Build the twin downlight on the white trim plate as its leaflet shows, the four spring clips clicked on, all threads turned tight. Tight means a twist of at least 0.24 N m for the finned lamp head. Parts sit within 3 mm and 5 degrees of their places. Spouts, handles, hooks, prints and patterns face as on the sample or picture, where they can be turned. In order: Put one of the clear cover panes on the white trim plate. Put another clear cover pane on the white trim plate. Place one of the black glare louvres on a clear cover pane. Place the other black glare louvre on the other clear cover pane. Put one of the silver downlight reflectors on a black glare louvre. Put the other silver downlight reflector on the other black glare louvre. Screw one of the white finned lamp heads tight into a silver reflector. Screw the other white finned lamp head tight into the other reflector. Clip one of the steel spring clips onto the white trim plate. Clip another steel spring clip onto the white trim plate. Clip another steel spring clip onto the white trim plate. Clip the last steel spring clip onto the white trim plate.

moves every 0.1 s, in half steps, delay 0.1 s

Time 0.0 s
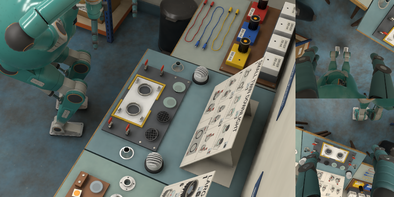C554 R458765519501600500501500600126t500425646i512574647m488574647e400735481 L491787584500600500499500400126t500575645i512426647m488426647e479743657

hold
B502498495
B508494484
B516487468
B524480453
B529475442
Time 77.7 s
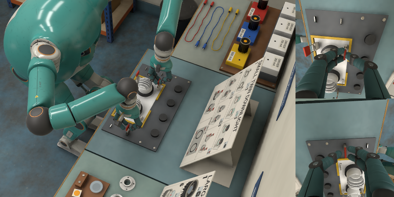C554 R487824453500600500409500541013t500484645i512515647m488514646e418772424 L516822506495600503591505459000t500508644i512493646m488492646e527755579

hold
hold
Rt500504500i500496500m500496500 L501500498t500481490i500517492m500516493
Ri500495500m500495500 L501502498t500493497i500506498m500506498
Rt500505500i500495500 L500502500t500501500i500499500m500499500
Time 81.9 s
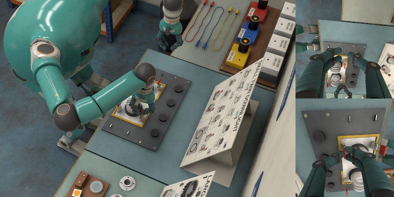C554 R499823469497600502409496541000t500492644i512508646m488507646e439774429 L526800533500600500592500460014t500516645i512485647m488486647e528745608

hold
hold
hold
R500516500
R500508500
R501500498
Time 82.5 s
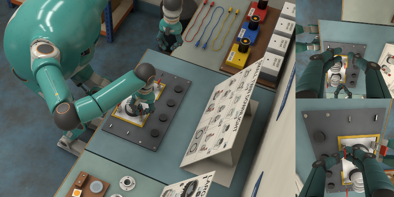C554 R499823469496600501409496541000t500492644i512508646m488508645e439774429 L526800533500600500592501460014t500516645i512485647m488486647e528745608

R500494500
R500494500
hold
hold
R501498498t500513493i500489495m500489495
R501502498t500501500i500499500m500499500
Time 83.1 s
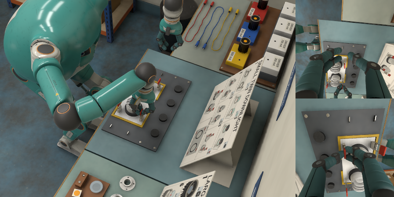C554 R499822469496600501409496541000t500492644i512508646m488508646e439774429 L526800533500600500592501460014t500516645i512485647m488486647e528745608

Rt500498500i500501500m500501500
Rt500497500i500502500m500502500
Rt500497499i500503499m500503499
R500500500
R500488500t500499500
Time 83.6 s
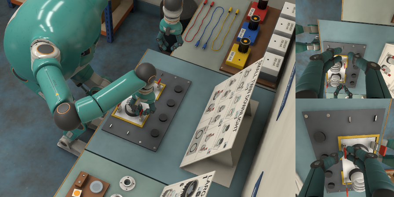C554 R499823469496600501409496541007t500488644i512512646m488512646e439774429 L526800533500600500592501460014t500516645i512485647m488486647e528745608

R500472500t500499500i500502500m500502500
R498450499t500498501i500502501m500502501
R495432493500498497500t500497501i500502501m500502501
R487426478
R475428461500500497500t500498501
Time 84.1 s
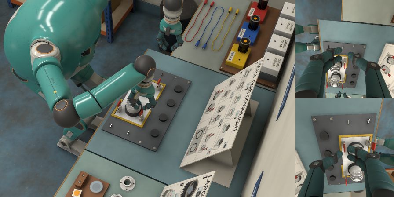C554 R498808467497600501409497541012t500485645i512514647m488514646e437769430 L526800533500600500592501460014t500516645i512485647m488486647e528745608

R465448442m500501500 L500500500
R457468427
R455486423498500499500
R458496428500500497500e431496486
R468500447
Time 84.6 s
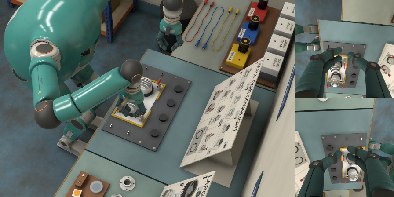C554 R488800449499600501409499541013t500484645i512514647m488515646e421767426 L526800533500600500592501460014t500516645i512485647m488486647e528745608

R480500468498500499500
R492502485
hold
hold
hold
R500488500t500491500i500509500m500508500 L500488500t500509500i500492500m500491500
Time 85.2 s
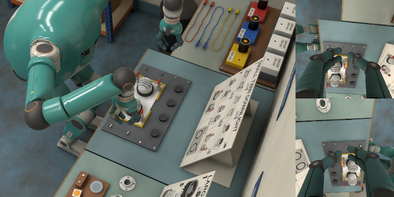C554 R485800444500600500409500541013t500484645i512514647m488515646e417766425 L526800533500600500592501460014t500516645i512485647m488486647e528745608

R500478500t500483500i500517500m500517500 L500478500t500517500i500483500m500483500
R500484500t500479500i500522500m500522500 L500484500t500521500i500479500m500478500
R500494500 Li500484500
Rm500509500 L500500500
hold
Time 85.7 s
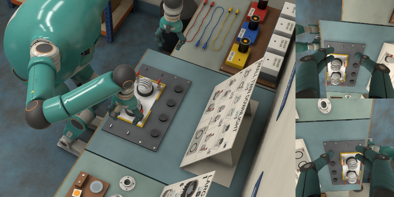C554 R485797444500600500409500541057t500462646i512537647m488537646e418766426 L526797533500600500592501460057t500538646i512464647m488463647e527744608

hold
Rt500499500 Lt500501500
hold
hold
hold
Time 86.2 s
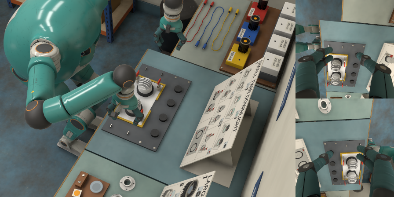C554 R485797444500600500409500541060t500461645i512538647m488538647e418766426 L526797533500600500592501460060t500539645i512462647m488462647e527744608

hold
hold
hold
hold
hold
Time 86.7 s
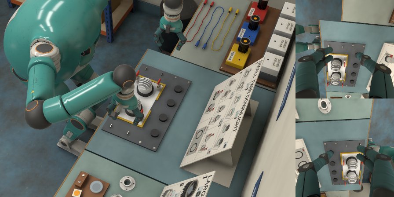C554 R485797444500600500409500541060t500461645i512538647m488538647e418766426 L526797533500600500592501460060t500539645i512462647m488462647e527744608

done
